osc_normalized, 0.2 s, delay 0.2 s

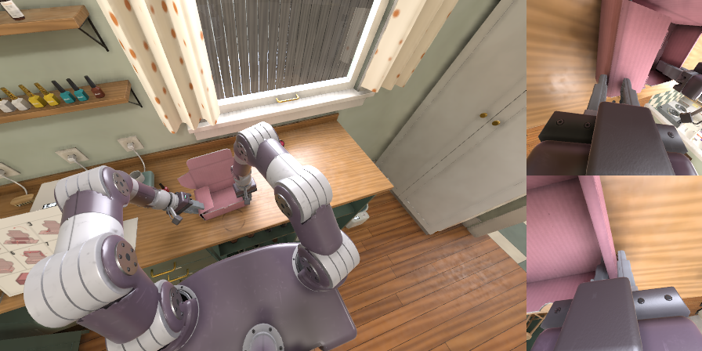R 445 -81 23, 0 -4 -100, 8 -100 4, 14. L 430 137 77, 5 -53 -85, 6 -84 53, 25. Base. Camera 11 -22 813, 55 -18 -81, -31 -95 0

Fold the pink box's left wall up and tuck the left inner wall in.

[0.000, 0.000, 0.000, 0.000, 0.000, 0.000, 0.90, 0.000, -0.009, -0.033, 0.057, -0.001, 0.001, 0.49, 0.000, 0.000, 0.000]
